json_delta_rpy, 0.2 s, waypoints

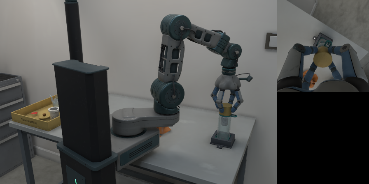R 445 -253 181, 0 0 -100, -100 3 0, 51, tips 0 -35 156, 35 0 157, 0 35 157, -35 0 157. Base. Camera -680 -766 650, 69 65 -31, 68 -73 -2

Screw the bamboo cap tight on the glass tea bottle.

{"arm": {"position": {"x": -0.2, "y": -0.1, "z": -0.2}, "rotation": {"roll": 0.0, "pitch": 0.0, "yaw": -1.4}, "grip": 0.34, "thumb": {"thumb_x": 0.0, "thumb_y": -3.0, "thumb_z": 0.0}, "index": {"index_x": 3.1, "index_y": 0.0, "index_z": 0.0}, "middle": {"middle_x": 0.0, "middle_y": 3.1, "middle_z": 0.0}, "ring": {"ring_x": -3.1, "ring_y": 0.0, "ring_z": 0.0}}}
